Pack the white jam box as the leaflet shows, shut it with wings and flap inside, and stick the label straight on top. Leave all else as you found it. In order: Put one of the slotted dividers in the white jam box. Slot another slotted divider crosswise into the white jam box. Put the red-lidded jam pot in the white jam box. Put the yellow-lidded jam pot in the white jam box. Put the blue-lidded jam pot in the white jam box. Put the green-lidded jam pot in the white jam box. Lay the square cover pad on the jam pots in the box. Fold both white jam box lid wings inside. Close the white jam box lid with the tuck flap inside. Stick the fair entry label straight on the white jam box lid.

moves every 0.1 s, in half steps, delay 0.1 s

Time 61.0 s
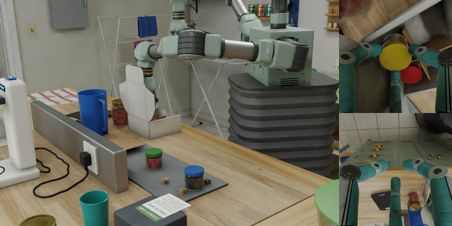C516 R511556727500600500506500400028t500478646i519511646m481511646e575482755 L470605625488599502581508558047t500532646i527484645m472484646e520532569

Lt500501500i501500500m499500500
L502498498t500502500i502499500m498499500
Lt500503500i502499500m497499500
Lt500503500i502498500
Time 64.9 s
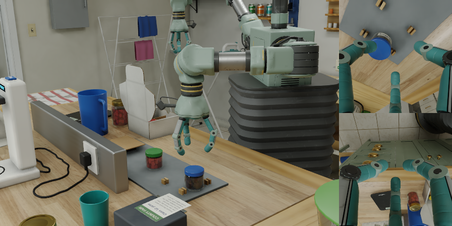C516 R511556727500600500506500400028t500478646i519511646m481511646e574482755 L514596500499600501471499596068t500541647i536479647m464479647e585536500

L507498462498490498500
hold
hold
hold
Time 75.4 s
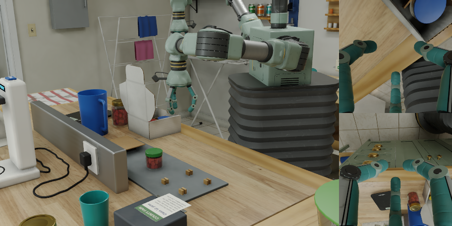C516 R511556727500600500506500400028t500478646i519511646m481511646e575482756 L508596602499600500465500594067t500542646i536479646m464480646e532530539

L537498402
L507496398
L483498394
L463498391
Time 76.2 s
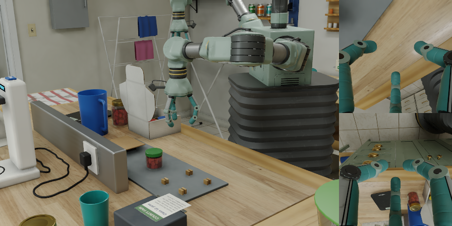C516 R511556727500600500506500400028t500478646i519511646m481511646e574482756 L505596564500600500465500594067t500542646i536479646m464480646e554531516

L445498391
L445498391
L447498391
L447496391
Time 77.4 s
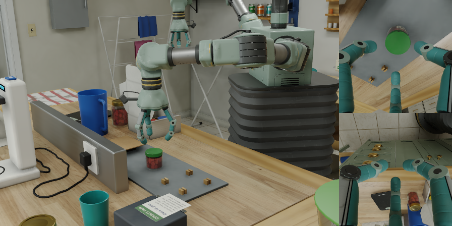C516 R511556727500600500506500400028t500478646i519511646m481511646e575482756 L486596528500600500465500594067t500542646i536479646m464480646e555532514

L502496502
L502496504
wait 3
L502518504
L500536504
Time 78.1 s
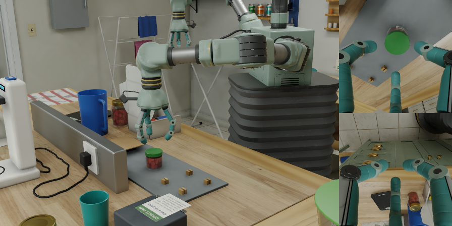C516 R511556727500600500506500400028t500478646i519511646m481511646e575482756 L486596528500600500465500594067t500542646i536479646m464480646e555531515

L500548506
L498544504
L500540504
L502534502
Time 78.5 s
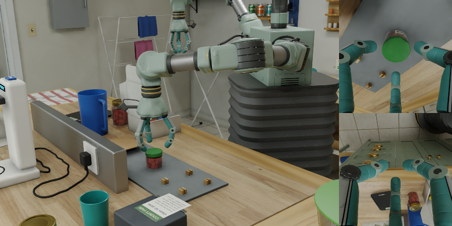C516 R511556727500600500506500400028t500478646i519511646m481511646e575482756 L485604529500600500465500594067t500542646i536479646m464480646e554535515

L504522500
hold
hold
Lt500497500i496502500m504502500
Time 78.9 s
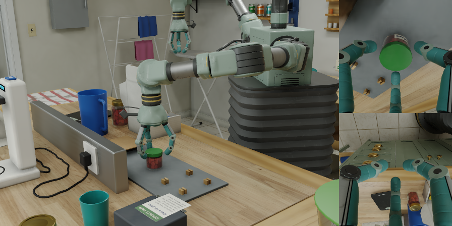C516 R511556727500600500506500400028t500478646i519511646m481511646e575482756 L485609529500600500465500594067t500542646i536479646m464480646e554538515

Lt500489500i490506500m510505500
Lt500495500i496502500m504502500
Lt500496500i495503499m505503499
Lt500493498i490505497m509505497
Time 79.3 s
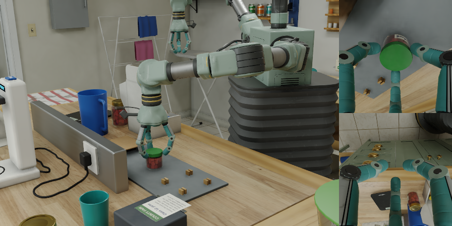C516 R511556727500600500506500400028t500478646i519511646m481511646e575482756 L485609529500600500465500594053t500534646i530483647m470483646e554538515

Lt500488497i485508495m515508495
Li488507496
hold
Lm512507496
hold
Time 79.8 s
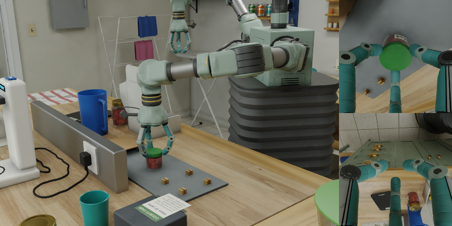C516 R511556727500600500506500400028t500478646i519511646m481511646e575482756 L485609529500600500465500594048t500533646i527485646m472484646e554538515

hold
L502454502
L504414508500502500500
L510394522500504500500
L519410542500506500500
L531438566500508500500
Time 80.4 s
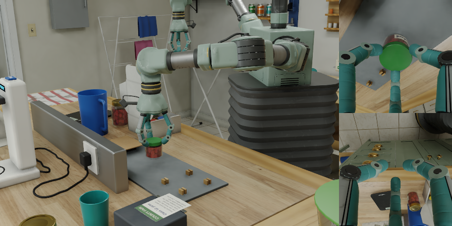C516 R511556727500600500506500400028t500478646i519511646m481511646e575482756 L485597530500600500466500594048t500533646i527485646m472484646e555532515

L539462589500512500500
L547480607500514500500
L550490615502516500500
L552494619502516500500e482486518
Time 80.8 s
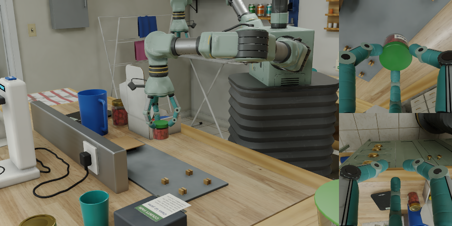C516 R511556727500600500506500400028t500478646i519511646m481511646e575482756 L492589545500600500472500596048t500532646i527485646m472484646e556528515

L552496619502516498500e474488524
L552494619500516498500
L552494619500516500500
L552496619500516500500
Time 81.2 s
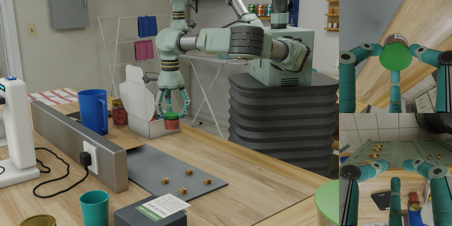C516 R511556727500600500506500400028t500478646i519511646m481511646e575482755 L501589566500600500482500598048t500532646i527485646m472484646e552526518

L550496619502516500500
L538496617502516498500
L522496614502516498500i488506496m512508496
L495496610500516500500
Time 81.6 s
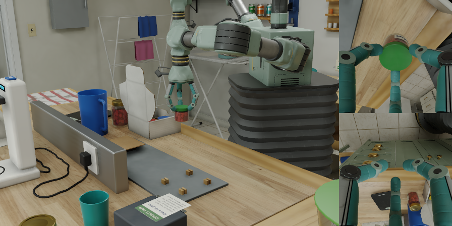C516 R511556727500600500506500400028t500478646i519511646m481511646e575482755 L509589588500600500492500600048t500532646i527485646m472484646e544524527

L471496608502516500500
L447498603502516500500
L433498601502516500500
L427498599500516502500
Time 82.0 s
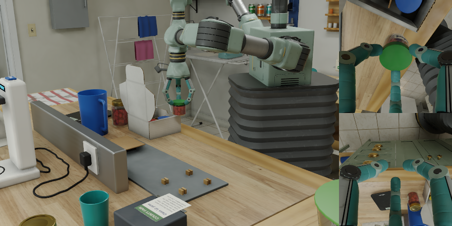C516 R511556727500600500506500400028t500478646i519511646m481511646e575482755 L505589608500600500502500600048t500532646i527484646m472484646e532523543

L425498597500516502500
L431502591500514502500
L437508579502512502500
L449518561502510502500
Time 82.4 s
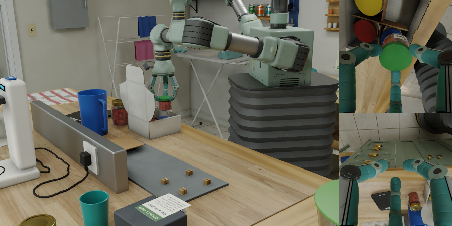C516 R511556727500600500506500400028t500478646i519511646m481511646e575482755 L491589626500600500512500599048t500533646i527484646m472484646e523523563

L461524543
L478518524
L492508508
hold
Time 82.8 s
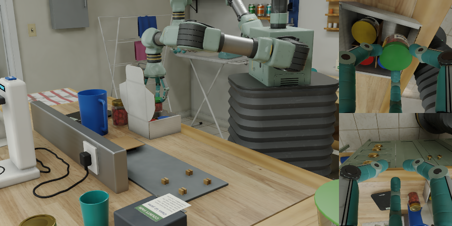C516 R511556727500600500506500400028t500478646i519511646m481511646e575482755 L483593636500600500516500599048t500533646i527484646m472484646e520527575

hold
hold
hold
hold
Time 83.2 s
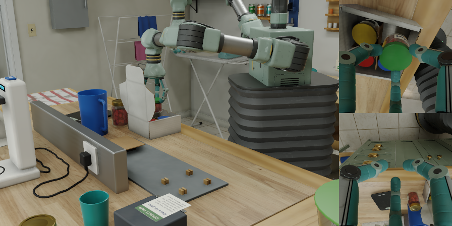C516 R511556727500600500506500400028t500478646i519511646m481511646e575482755 L483593636500600500516500599048t500533646i527484646m472484646e519527575

L502496496
hold
L504496494
hold
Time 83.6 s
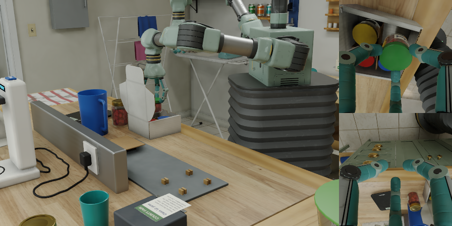C516 R511556727500600500506500400028t500478646i519511646m481511646e575482755 L483593636500600500516500599048t500533646i527484646m472484646e519527575

L504496498
hold
hold
L500510498
L498524498
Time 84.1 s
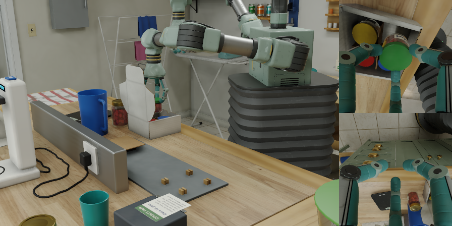C516 R511556727500600500506500400028t500478646i519511646m481511646e575482755 L483593636500600500516500599048t500533646i527484646m472484646e520527575

L500538496498500498500
L500544498
L502542498i489507496
L502540498
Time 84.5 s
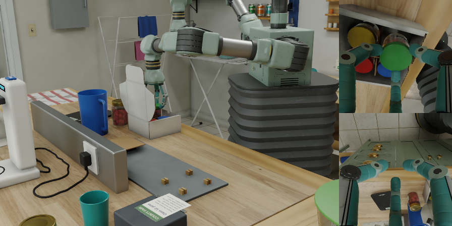C516 R511556727500600500506500400028t500478646i519511646m481511646e575482755 L482601636501600500516500599048t500533646i527484646m472484646e519531576

L504532496
L504526496t500493498i492505497m509506497
L504514498t500498499i497502499m503502499
L502504498t500501500i501500500m499500500
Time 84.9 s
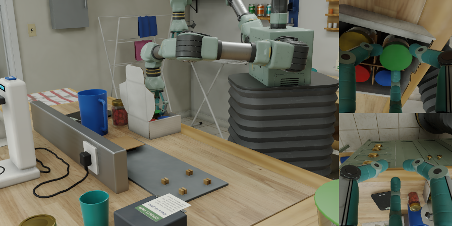C516 R511556727500600500506500400028t500478646i519511646m481511646e575482755 L482607635501600499516500599048t500533646i527485646m472484646e518535576

Lt500502500i502499500m498499500
Lt500502500i502499500m498499500
Li502498500
Lm498499500
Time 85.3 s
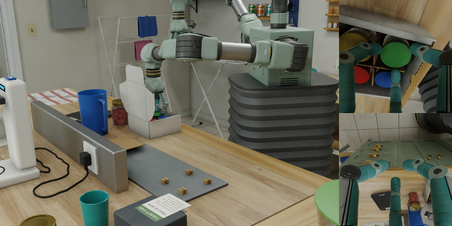C516 R511556727500600500506500400028t500478646i519511646m481511646e575482755 L482608635501600500516500599053t500535646i529484646m470483646e518536576

Lt500501500i502498500
Li502499501m499499501
hold
hold
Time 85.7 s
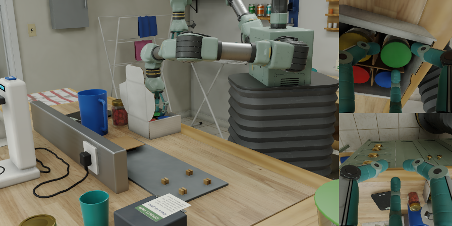C516 R511556727500600500506500400028t500478646i519511646m481511646e575482755 L482608635501600500516500599056t500536646i531482646m469482646e518536576

Lm499499500
L506480494500502500500
L514444486
L526418472502506502500t500509501i508495500m493496500
L543414455502508500500t500517501i515491500m486492500
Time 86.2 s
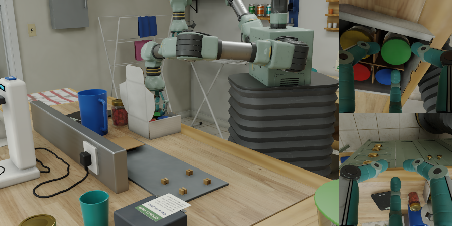C516 R511556727500600500506500400028t500478646i519511646m481511646e575482755 L483604635501600499517501599057t500537646i532482647m468482647e518533575

L557428437500512500500t500520500i517490500m483490500
L569440421500514500500
L571446411500516500500
L571450405500518498500
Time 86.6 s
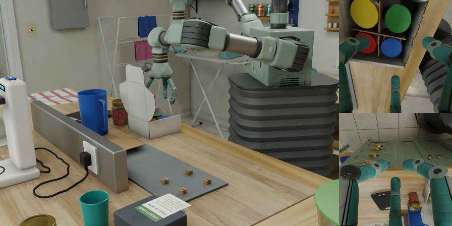C516 R511556727500600500506500400028t500478646i519511646m481511646e575482755 L492591625500600500524500597095t500556647i548472647m452472647e523523562

L565450403500520498500
L557452401500522498500
L545452397500522498500
L531456392498524498500
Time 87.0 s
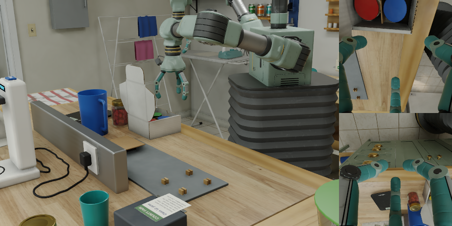C516 R511556727500600500506500400028t500478646i519511646m481511646e575482756 L503582607500600501535500594100t500558646i550471647m450471647e533517544

L513462392498526500500
L493468394498528500500
L467478400500528500500
L445488407500528498500
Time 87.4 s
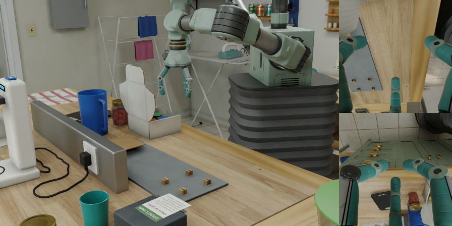C516 R511556727500600500506500400028t500478646i519511646m481511646e575482756 L506575588500600500550500587100t500558646i550471647m450471647e546514530

L423500421500528500500
L409510437498526500500
L399522451498524500500
L394532463498522500500
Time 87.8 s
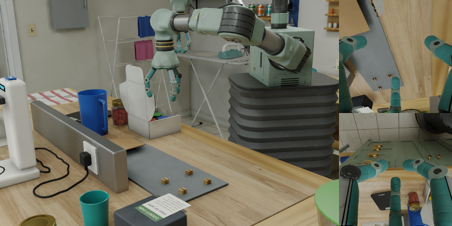C516 R511556727500600500506500400028t500478646i519511646m481511646e574482755 L494574573500600501564499577100t500558646i550471647m450471647e547514527

L392540475498520502500
L394546483500518502500
L400552491500516502500
L406560497500514502500
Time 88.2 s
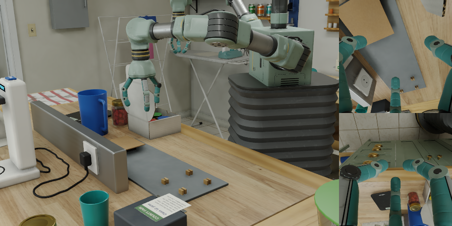C516 R511556727500600500506500400028t500478646i519511646m481511646e575482755 L474581567501600500573499568100t500558646i550471647m450471647e537519537

L414568505498512504500
L424576511498512502500
L446564511500510502500
L472538510500506502500
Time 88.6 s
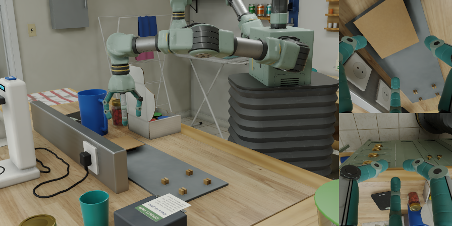C516 R511556727500600500506500400028t500478646i519511646m481511646e575482756 L457593567501600500579499562100t500558646i550471647m450471647e526529552

L492512504
hold
hold
hold
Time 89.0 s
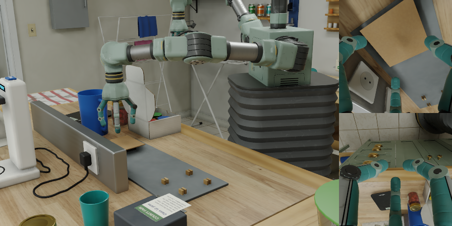C516 R511556727500600500506500400028t500478646i519511646m481511646e575482756 L453599568501600500580500560100t500558646i550471647m450471647e523534557

hold
hold
hold
L504498500
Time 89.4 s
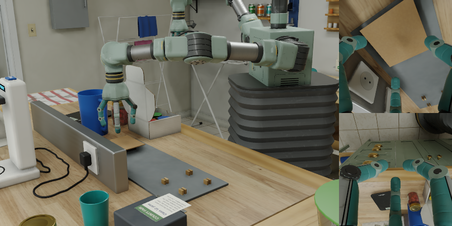C516 R511556727500600500506500400028t500478646i519511646m481511646e575482756 L453599568500600500580500560100t500558646i550471647m450471647e523534557

L506498500
hold
hold
hold
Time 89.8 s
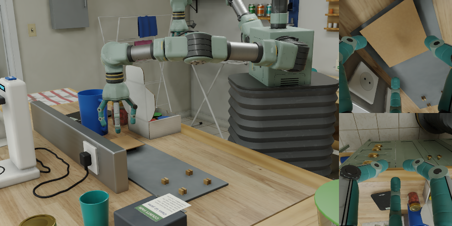C516 R511556727500600500506500400028t500478646i519511646m481511646e575482756 L453599569500600500580500560100t500558646i550471647m450471647e523534557

hold
Lt500508500i508496500m493496500
Lt500526496i523487496m477487496
Lt500539489i536479488m464479488
Lt500540482i536479482m463479482
Li525486485m475486485
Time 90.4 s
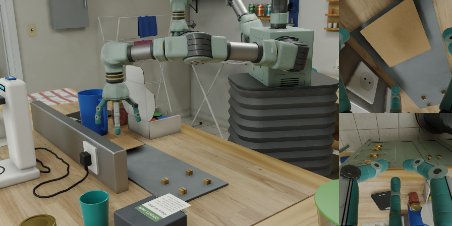C516 R511556727500600500506500400028t500478646i519511646m481511646e575482756 L453599569500600500580500560142t500590640i578455641m422455641e523534557

Lt500513491
Lt500506494
Lt500504495i501499499
Lt500501498
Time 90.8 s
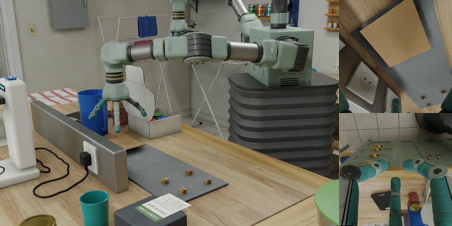C516 R511556727500600500506500400028t500478646i519511646m481511646e575482756 L453599569500600500580500560142t500608629i596445629m405445629e523534557

L504500500t500497502i495502503m504502503
L504514498t500488509i488507508m512506508
L502530498t500489509
L502542496t500488510i490506508m510506507
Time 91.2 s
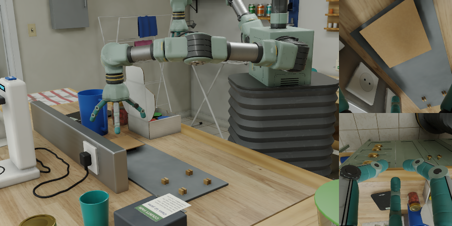C516 R511556727500600500506500400028t500478646i519511646m481511646e575482756 L453600569500600500580500560142t500601633i588449634m412449634e523534557

L502546496t500500501i499501501m500501500
L504544498t500496502i494504504m505503503
L504540498t500499500i498501501m501500500
L504534498t500495503i494503503m505503503
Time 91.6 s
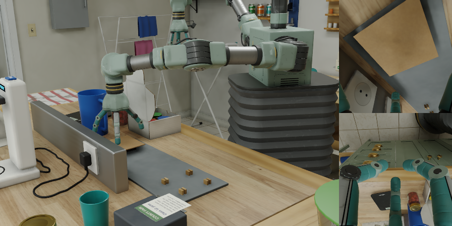C516 R511556727500600500506500400028t500478646i519511646m481511646e575482756 L452609568501600500580500560142t500595638i581453639m418453638e522539557

L504530498t500493504i492505505m508505505
L504528500t500499501i500500501m500500501
L504524500t500501500i501499500m499499500
L504516500t500497502i496502502m503502502
